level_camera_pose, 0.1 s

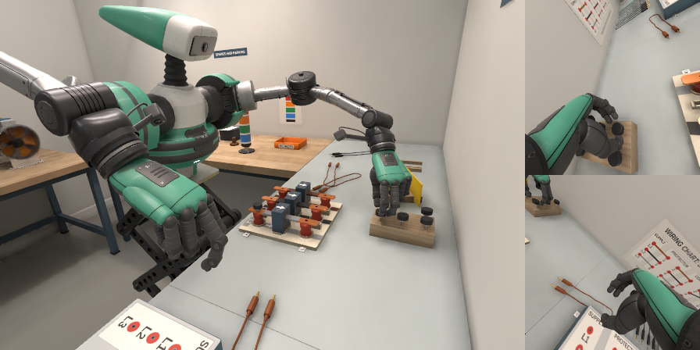R -109 223 309, 1 100 1, 94 0 -33, 40, tips 15 19 124, 24 74 125, 6 74 126, -10 41 66, -22 39 60. L 275 341 621, 0 100 0, -2 0 100, 32, tips 15 -24 124, 24 -71 125, 6 -70 125, -10 -40 66, -22 -39 59. Base. Camera 1216, -2 36 93, 100 6 0
R473556327501600501594500467040t500500500i500500500m500500500r500500500l500500500 L569585405500600500498500600032t500500500i500500500m500500500r500500500l500500500 B500500500

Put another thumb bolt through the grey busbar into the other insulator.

Rl500499500 L569588405500600500498500600031r500500499l501500500
